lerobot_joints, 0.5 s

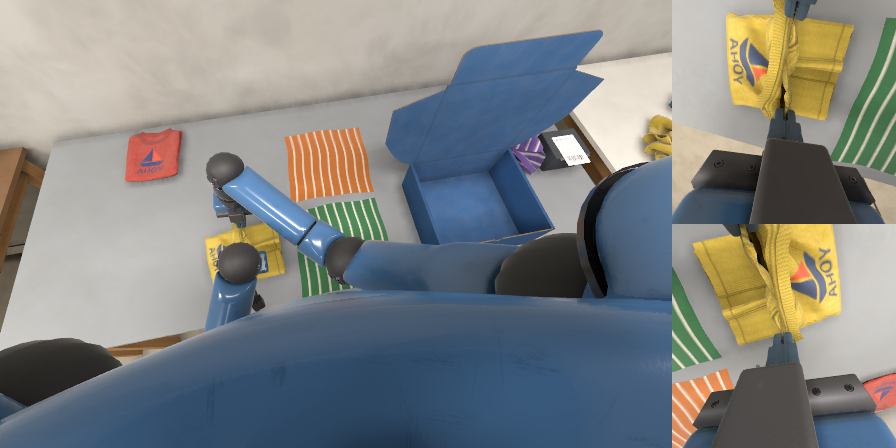R joints -44 30 77 10 -102 -134, 447 184 897, -5 18 -98, 0 98 18, 2. L joints -25 -23 138 -16 -105 20, 313 171 898, 25 18 -95, 3 -98 -18, 4. Torso joints 692. Base. Camera 88 -17 1594, 39 -8 -92, -20 -98 0
{"right_j1.pos": -43.8, "right_j2.pos": 29.6, "right_j3.pos": 77.4, "right_j4.pos": 9.6, "right_j5.pos": -102.1, "right_j6.pos": -134.2, "right_grip.pos": 2, "left_j1.pos": -25.1, "left_j2.pos": -23.3, "left_j3.pos": 138.4, "left_j4.pos": -16.3, "left_j5.pos": -105.2, "left_j6.pos": 19.9, "left_grip.pos": 4, "t1.pos": 692.2, "forward.pos": 0.0, "left.pos": 0.0, "turn_left.pos": 0.0}

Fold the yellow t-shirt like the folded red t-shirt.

{"right_j1.pos": -43.6, "right_j2.pos": 29.3, "right_j3.pos": 78.0, "right_j4.pos": 9.7, "right_j5.pos": -102.3, "right_j6.pos": -134.3, "right_grip.pos": 3, "left_j1.pos": -25.8, "left_j2.pos": -23.1, "left_j3.pos": 138.3, "left_j4.pos": -16.6, "left_j5.pos": -105.6, "left_j6.pos": 20.5, "left_grip.pos": 5, "t1.pos": 692.2, "forward.pos": 0.0, "left.pos": -8.4, "turn_left.pos": 0.0}
